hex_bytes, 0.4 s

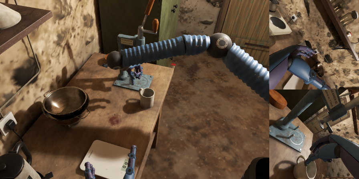R 8 830 984, 24 97 0, 56 -14 82, 36, tips 15 16 145, 23 67 142, 6 67 142, -9 32 70. L -61 581 344, -27 -7 96, 92 -33 23, 116, tips 15 27 139, 23 -111 142, 6 -111 142, -11 -111 137. Camera 1864, 0 68 74, 100 -1 0

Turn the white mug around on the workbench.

77788994185277D8F8B008008008008008008008008008008008008007FD8067FD800800800000800800800800800800800800800800800800
